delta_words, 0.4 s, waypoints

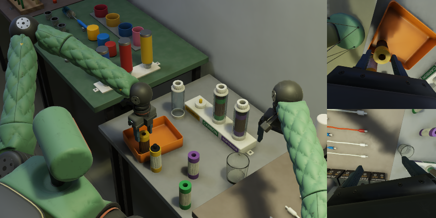R 346 1059 1054, 0 100 0, -81 0 58, 110. L -107 1271 1337, 0 100 0, 71 0 70, 57. Camera 1292, -1 65 76, 100 2 0

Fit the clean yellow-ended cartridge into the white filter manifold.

R right 0 L right 15 up 33 near 25 cw 3 open 3
